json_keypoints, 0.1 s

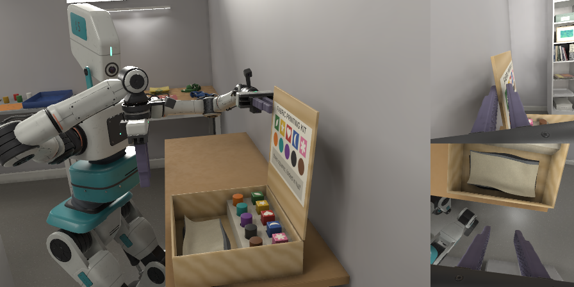R 393 -285 247, 0 0 -100, 49 -87 0, 46. L 656 53 361, 62 -78 -1, -78 -62 6, 17. Base. Camera 915 -1036 642, -37 87 -33, 93 37 -5
{"right": {"points": [393.3, -285.3, 366.8, 377.3, -256.4, 246.8, 409.6, -314.2, 246.8]}, "left": {"points": [581.6, 147.6, 362.1, 641.4, 41.9, 362.2, 670.5, 64.9, 360.0]}, "base": [0.0, 0.0, 0.000]}

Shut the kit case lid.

{"right": {"points": [393.6, -285.3, 366.5, 377.6, -256.4, 246.5, 409.9, -314.3, 246.6]}, "left": {"points": [577.2, 145.5, 361.6, 636.0, 39.3, 361.9, 665.4, 62.1, 360.2]}}
